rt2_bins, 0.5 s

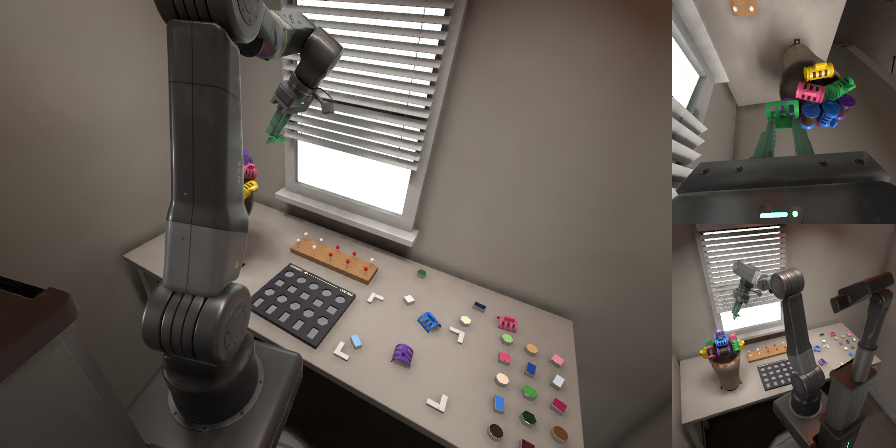R 562 101 402, -4 55 -83, -98 15 15, 23. Base. Camera -203 -259 672, 81 19 -56, 26 -96 6

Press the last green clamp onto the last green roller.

0 138 222 124 116 164 129 255 128 128 128
